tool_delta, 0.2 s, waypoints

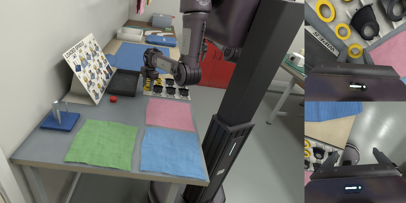R 377 459 1312, 0 100 0, 91 0 42, 110. L 41 561 1013, 0 100 0, 71 0 -71, 45. Base. Camera 606, 7 55 84, 99 -12 0

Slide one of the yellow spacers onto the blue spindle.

R500500500500500500500 L479501480500500490490 B500500500
